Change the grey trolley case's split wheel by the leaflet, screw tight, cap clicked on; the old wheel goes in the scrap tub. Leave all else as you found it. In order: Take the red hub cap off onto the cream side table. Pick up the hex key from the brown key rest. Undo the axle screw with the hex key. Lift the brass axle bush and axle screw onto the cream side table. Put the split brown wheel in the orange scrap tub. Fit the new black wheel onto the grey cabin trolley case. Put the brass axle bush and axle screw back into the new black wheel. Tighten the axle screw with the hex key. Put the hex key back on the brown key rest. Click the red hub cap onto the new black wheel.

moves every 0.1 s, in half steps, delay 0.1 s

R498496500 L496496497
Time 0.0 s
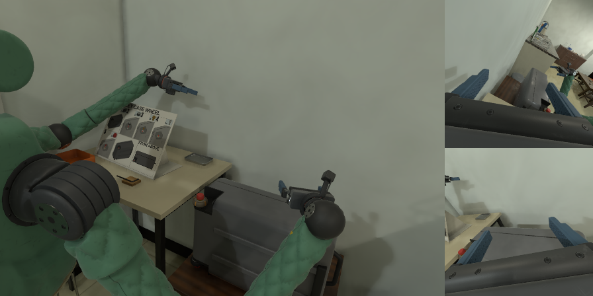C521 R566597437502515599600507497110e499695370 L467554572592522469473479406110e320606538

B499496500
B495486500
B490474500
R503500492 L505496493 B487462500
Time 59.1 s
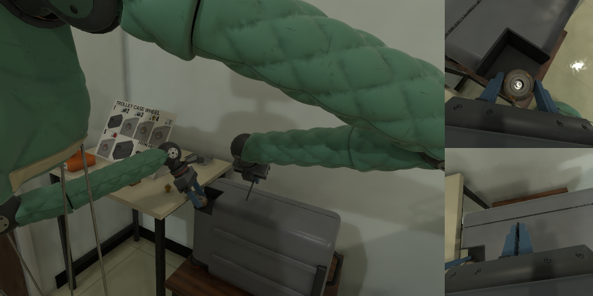C521 R536611469528577558590500456004e584521340 L489638472557582492487500401057e359612400

L498448498500500500490
L483426506500496498500
L457420518500492498500e490500513
L429442530500488500500
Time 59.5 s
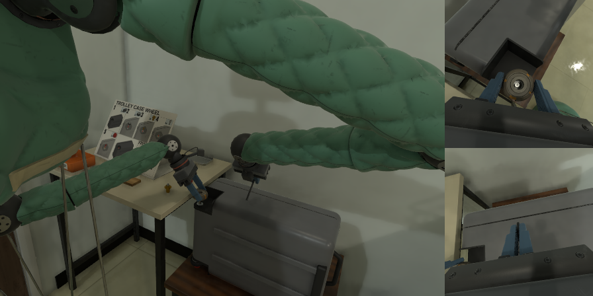C521 R537611469528577558590500456004e584521340 L487627473558581494489500401057e358612400

L407468543500482500500
L396492547500480500500e449506490
L394498549500480500500e445504492
L392498548500478500500e447502492
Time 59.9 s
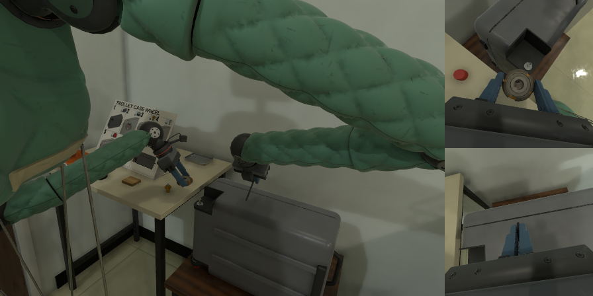C521 R536611469528577558590500456004e584521340 L471622481558581500500500400057e350613398

L392498548500478500500e449502488
L394498547500480500500e453500491
L392498547500480500500e453500491
L394498547502478500500e457498492
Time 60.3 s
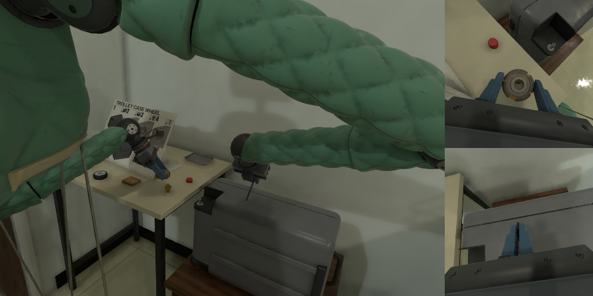C521 R536611469528577558590500456004e585521340 L446622493558581509517500401057e335613394

L392498548502478502500e456498493
L394498547500478500500e462496496
L389498550500478500500e462496496
L392500548500480500500e464496497
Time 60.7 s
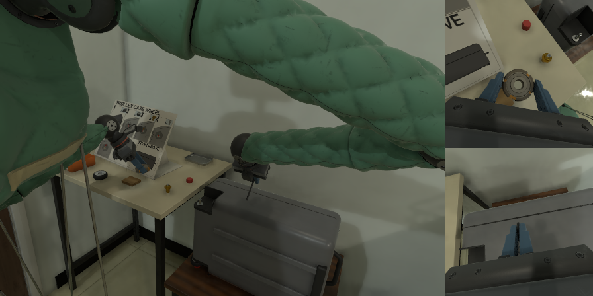C521 R536611469528577558590500456004e585521340 L423621503555581519532500405057e325613392

L394498547500480500500e466496499
L392498547500478500500e465496501
L392498547502478500500e469494501
L394498547502480500500e471494504
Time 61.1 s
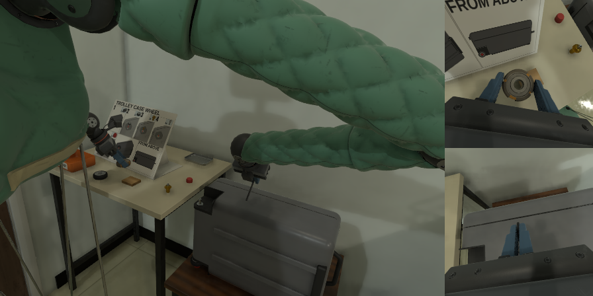C521 R536611469528577558590500456004e585521340 L400622514552581527546500411057e317612390

L392498548500478500500e471494508
L392498547500478500500
L392498547500480502500
L390496548500478502500
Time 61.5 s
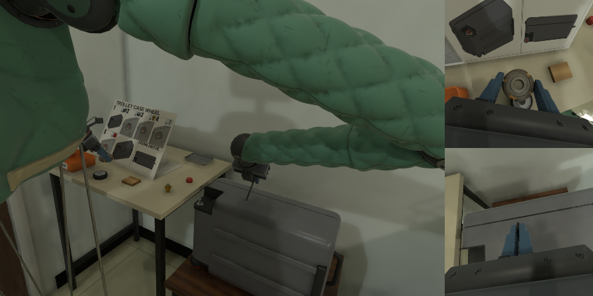C521 R536611469528577558590500456004e585521340 L378622524547581535560500420057e310610391

L392496547502478500500e476492515
L392498547502480500500e473492516
L392498545500480500500e477492521
L405498540500480500500e483494522
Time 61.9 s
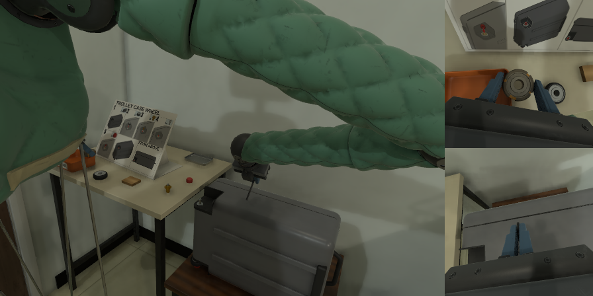C521 R536611469528577558590500456004e585521340 L355622535541581541571500430057e304609393

L425498531500484500500
L450498521
L476498509502496500500
L494498501
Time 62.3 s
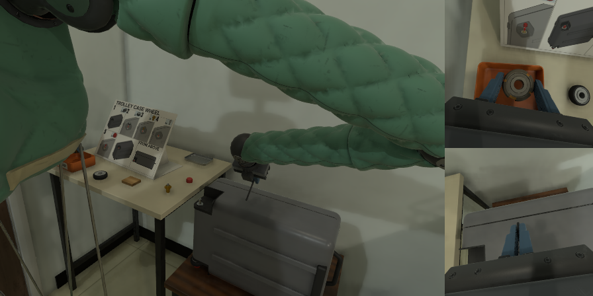C521 R536611469528577558590500456004e585521340 L341622541537581545577500436057e302608395

hold
hold
L498524502498500500500
L497548506
